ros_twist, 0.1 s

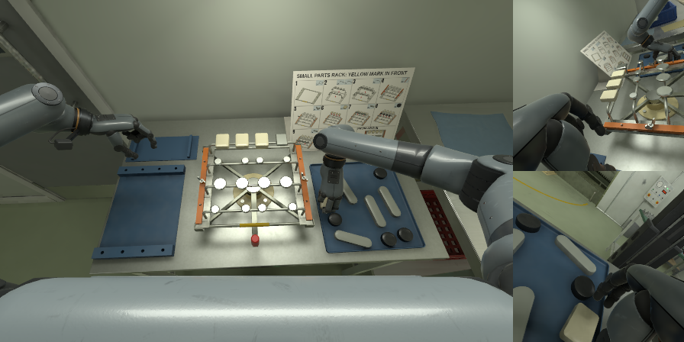R 422 -243 44, 0 0 -100, -99 12 0, 62, tips 17 7 123, 27 86 125, 6 86 125, -13 40 67. L 494 322 231, -12 -23 -97, -64 76 -11, 24, tips 17 -18 124, 26 -74 125, 6 -44 75, -13 -40 66. Base. Head 0 60. Camera 117 0 753, 50 0 -87, 0 -100 0

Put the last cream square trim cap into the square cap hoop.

right_twist: {linear: {x: -0.004, y: -0.005, z: -0.025}, angular: {x: 0.00, y: 0.00, z: 0.00}}
right_gripper: {position: 0.062}
right_thumb: {thumb_x: 0.000, thumb_y: 0.000, thumb_z: 0.000}
right_index: {index_x: 0.000, index_y: 0.000, index_z: 0.000}
right_middle: {middle_x: 0.000, middle_y: 0.000, middle_z: 0.000}
right_ring: {ring_x: 0.000, ring_y: 0.000, ring_z: 0.000}
left_twist: {linear: {x: 0.000, y: 0.000, z: 0.000}, angular: {x: 0.00, y: 0.00, z: 0.00}}
left_gripper: {position: 0.024}
left_thumb: {thumb_x: 0.000, thumb_y: 0.000, thumb_z: 0.000}
left_index: {index_x: 0.000, index_y: 0.000, index_z: 0.000}
left_middle: {middle_x: 0.000, middle_y: 0.000, middle_z: 0.000}
left_ring: {ring_x: 0.000, ring_y: 0.000, ring_z: 0.000}
cmd_vel: {linear: {x: 0.000, y: 0.000}, angular: {z: 0.00}}
head: {pan: 0.00, tilt: 0.00}
